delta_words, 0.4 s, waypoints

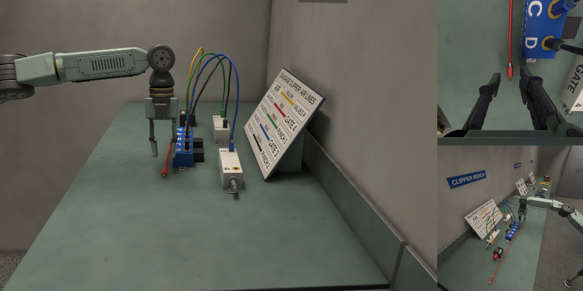R -142 381 891, 1 100 -9, 100 0 8, 36. Base. Camera 452, 1 38 93, 100 -2 0

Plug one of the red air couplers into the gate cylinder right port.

R right 1 down 49 away 1 ccw 1 close 6 B500500500
